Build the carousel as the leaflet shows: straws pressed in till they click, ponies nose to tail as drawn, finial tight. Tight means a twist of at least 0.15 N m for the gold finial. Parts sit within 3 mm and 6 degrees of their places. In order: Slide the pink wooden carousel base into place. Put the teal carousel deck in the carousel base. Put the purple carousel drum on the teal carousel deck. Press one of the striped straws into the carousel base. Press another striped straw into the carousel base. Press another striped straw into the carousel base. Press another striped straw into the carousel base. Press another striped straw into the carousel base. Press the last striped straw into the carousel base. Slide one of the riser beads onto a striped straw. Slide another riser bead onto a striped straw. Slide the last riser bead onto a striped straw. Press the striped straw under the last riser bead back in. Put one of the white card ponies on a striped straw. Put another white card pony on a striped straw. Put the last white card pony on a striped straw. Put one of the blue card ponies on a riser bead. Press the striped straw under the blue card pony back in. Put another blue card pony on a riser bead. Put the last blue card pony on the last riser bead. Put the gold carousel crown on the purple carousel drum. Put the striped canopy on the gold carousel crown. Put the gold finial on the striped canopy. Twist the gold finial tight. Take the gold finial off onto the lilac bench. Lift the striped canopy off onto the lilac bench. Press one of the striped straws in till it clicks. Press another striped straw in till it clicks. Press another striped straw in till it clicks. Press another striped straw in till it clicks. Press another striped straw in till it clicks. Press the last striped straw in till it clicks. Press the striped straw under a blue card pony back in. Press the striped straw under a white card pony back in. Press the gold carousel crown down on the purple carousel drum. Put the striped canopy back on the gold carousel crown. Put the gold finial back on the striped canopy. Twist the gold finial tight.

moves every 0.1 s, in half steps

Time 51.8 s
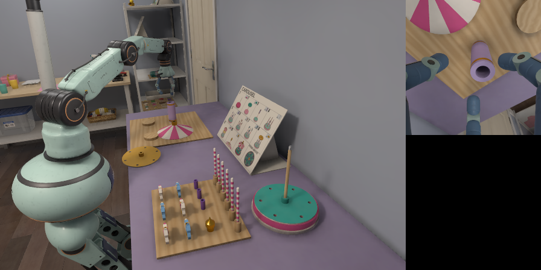C525 R444599626500600500441500581065t500460646i535520647m465520647e412533545

B503525497
B503521497
B502517498
B502512498
B501508499
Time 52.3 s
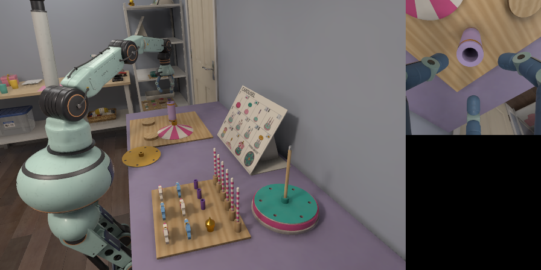C525 R442599635500600500442500582065t500460646i535520647m465520647e410533555

hold
hold
hold
hold
hold
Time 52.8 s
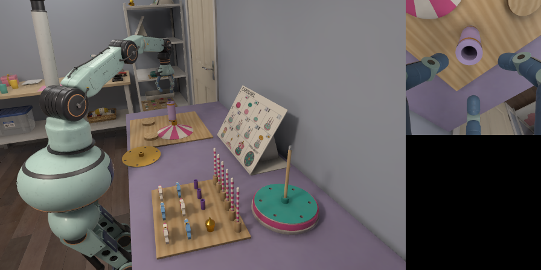C525 R442599636500600500442500582065t500460646i535520647m465520647e410533555

R502514499
R506528498
R507534497500502500500
R506532498
R502520499
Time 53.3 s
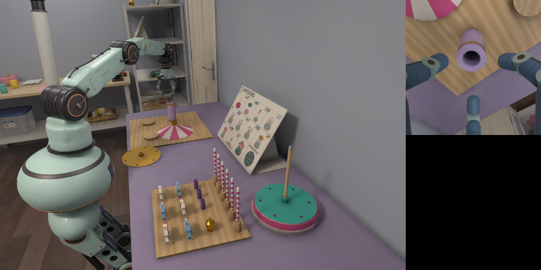C525 R443606635500600500443500582065t500460646i535520647m465520647e411534555

R500506500
hold
hold
R500510500
R500522500
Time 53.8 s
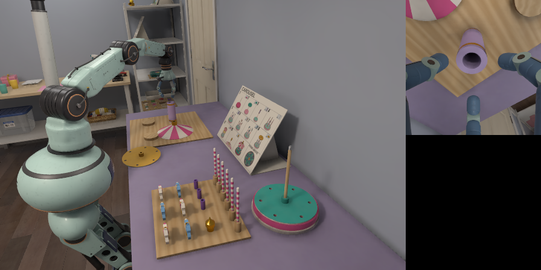C525 R443607635500600500443500582065t500460646i535520647m465520647e411534556

R501540497
R501550497
R500544500
R500530500
R500514500
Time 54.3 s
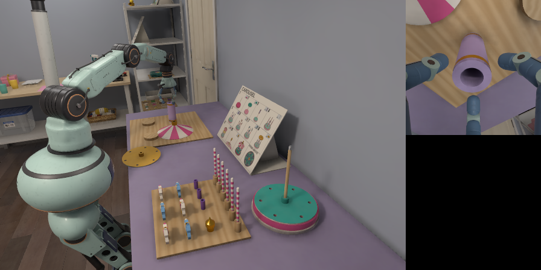C525 R444618635500600500443500582065t500460646i535520647m465520647e412537556

R500504500
hold
hold
Rt500505500i496497500m504497500
hold
Ri496498500m504497500
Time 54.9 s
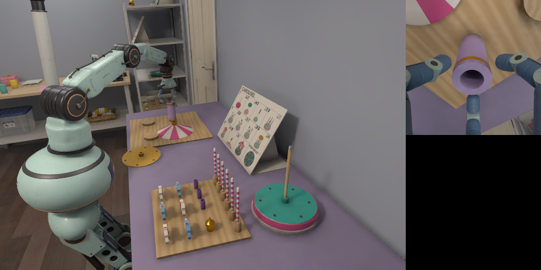C525 R444618635500600500443500582058t500463646i532518647m467519647e412537556

Rt500505500i495498500m504498500
Rt500505500i495498500m504498500
Ri496498500m504498500
Rt500505500i496497500m504498500
Rt500505500i496497500m504498500
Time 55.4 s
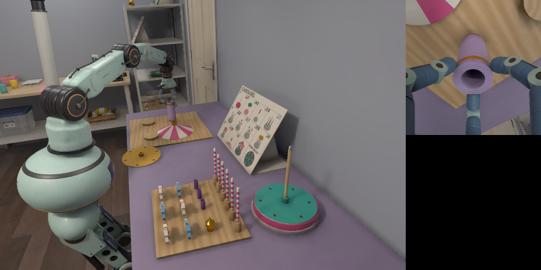C525 R444618635500600500443500582045t500470646i526515647m473516647e412537556

Ri496497500m504497500
Rt500499500i498499500m500499500
Rt500503499i496498498m505497498
Rt500507498i492495497m509495497
Rt500510496i489494495m512494495
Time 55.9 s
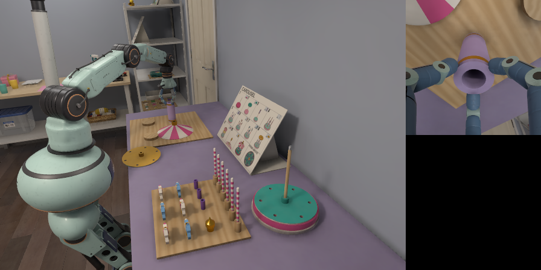C525 R444618635500600500443500582042t500472647i524514646m474515647e412537556

Rt500509497
R500492500m511493496
R500478500
R503468497
R511464489
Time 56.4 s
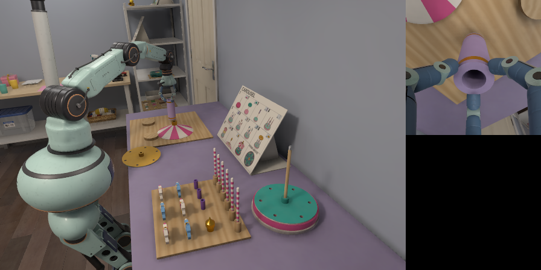C525 R444613634500600500443500582040t500473646i524513646m474515646e411535556

R526458474
R547450455499498503500
R565442437497498503500
R576436426497498503500
R578432421496498502500
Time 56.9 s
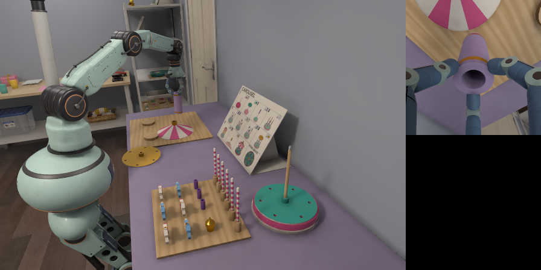C525 R459598619498600499442500581040t500473646i524513646m474515646e418523547

R576430417496498502500
R573430419i490496497
R573428419498498501500
R572428417
R571426415498498501500
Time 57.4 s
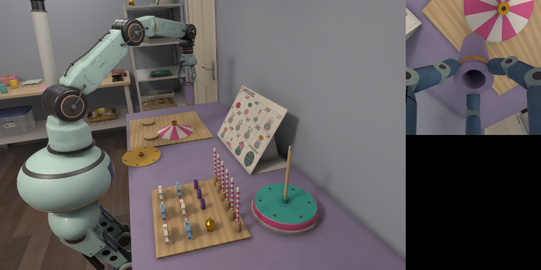C525 R479579597497600498440500580040t500473646i523513646m474515646e425512533

R567426415
R564426413499498498500
R561428412
R561430410500498500500
R562432408502498499500
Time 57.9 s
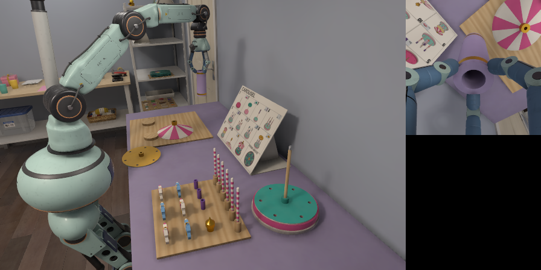C525 R497559573498600498439500579040t500473646i523513646m474515646e431505520

R561432406501498497500
R555436408501498497500
R550448417501498497500i490497497m511493496
R541460436
R528474456
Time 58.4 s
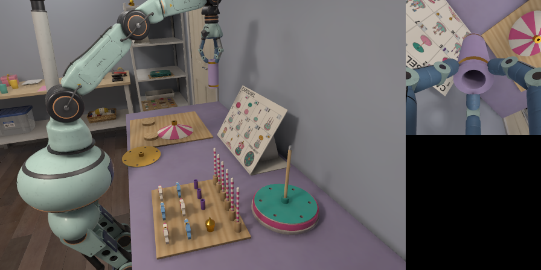C525 R510545552500600500438500578040t500473646i523513646m474515646e437505510

R517488478500500500500
hold
hold
R498500501
hold
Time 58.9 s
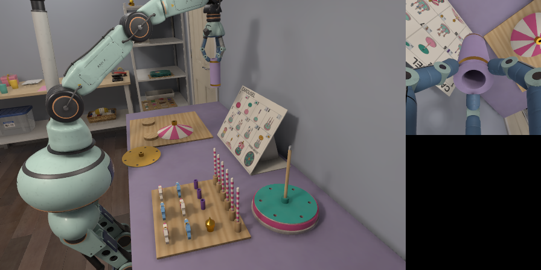C525 R512544550500600500438500578040t500473646i523513646m474515646e439507510

hold
B500499500
B500497500
B500494499
B500491498
B500488498
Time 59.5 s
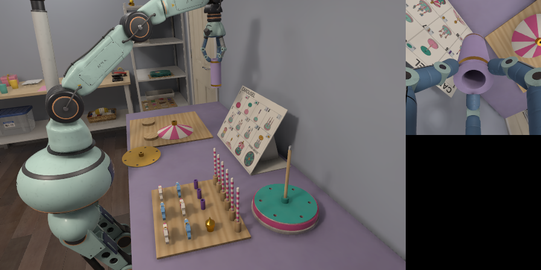C525 R513544548500600500438500578040t500473646i523513646m474515646e440506507

B500486498
B500483498
B500480497
B500477497
B500475496
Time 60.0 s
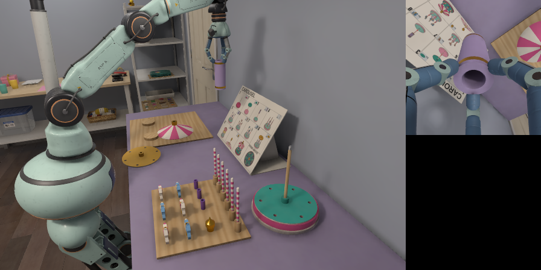C525 R517544539500600500439500579040t500473646i523513646m474515646e444506498

B500473496
B500471496
B500468496
B500466495
B500465494
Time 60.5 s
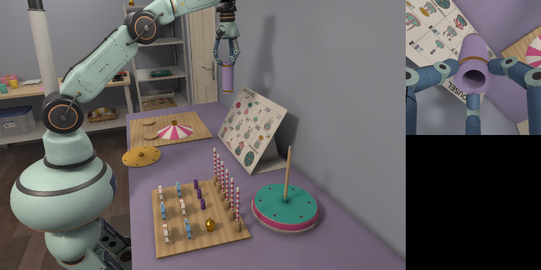C525 R525544520500600500440500580040t500473646i523513646m474515646e451506482

B500464494
B500463495
B500462495
B500461494
B500460494
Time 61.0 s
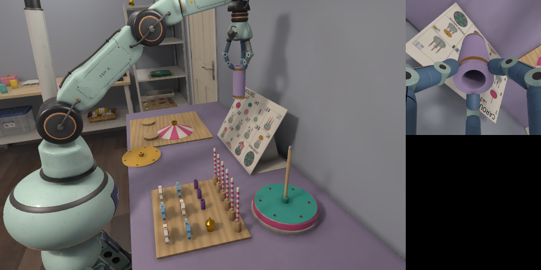C525 R533544500500600500442500581040t500473646i523513646m474515646e459506461

B500461494
B500461494
B500461494
B500461495
B500461495
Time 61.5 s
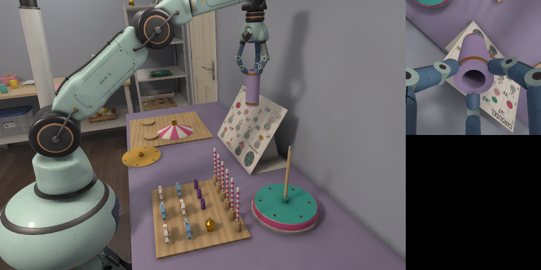C525 R542544475500600500444500583040t500473646i523513646m474515646e467506440

B500462494
B500463494
B500465495
B500466495
Rm512494496 B500467495
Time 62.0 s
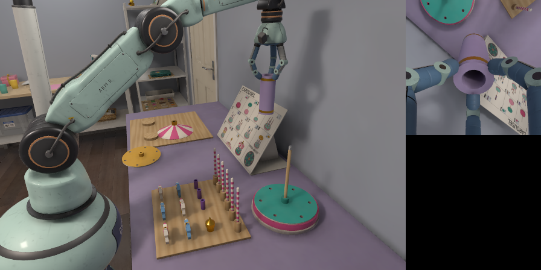C525 R550544453500600500445500584040t500473646i523513646m474515646e474506420

B500469496
B500472496
B500474496
B500476496
B500479497
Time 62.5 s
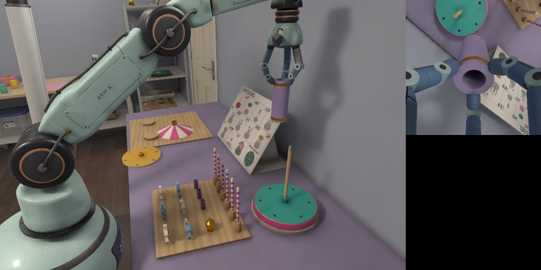C525 R556544437500600500447500585040t500473646i523513646m474515646e479506405

B500481497
B500484498
B500486498
B500489499
B500492499
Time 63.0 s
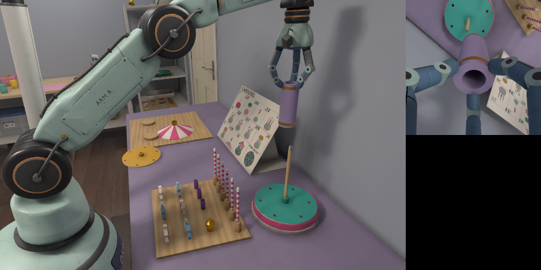C525 R559544428500600500447500585040t500473646i523513646m474515646e482506396

B500496499
hold
hold
R501508497
R503518492
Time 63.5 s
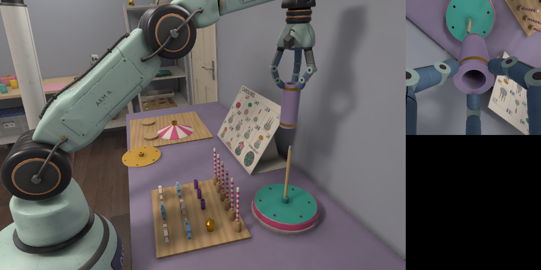C525 R559544427500600500447500585040t500473646i523513646m474515646e482506395

R504530490500502500500
R505538487500504500500
R506534489
R505524491
Rt499507498i491498497m512493495
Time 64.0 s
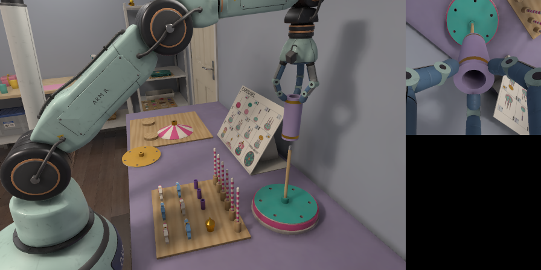C525 R561553424499600500449500586040t500473646i523513646m474515646e481504393

R500502500
hold
hold
R502508499499500498500
R502516499
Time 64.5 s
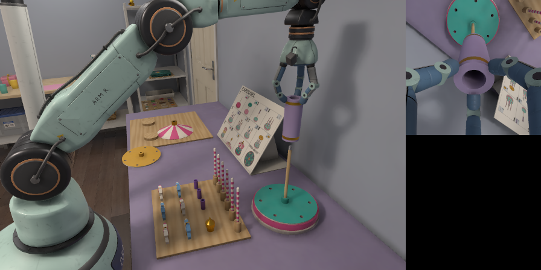C525 R561553423500600500449500586040t500473646i523514646m474515646e481503393

R502522499
R502530499
R502548499
R502566499
R500580500
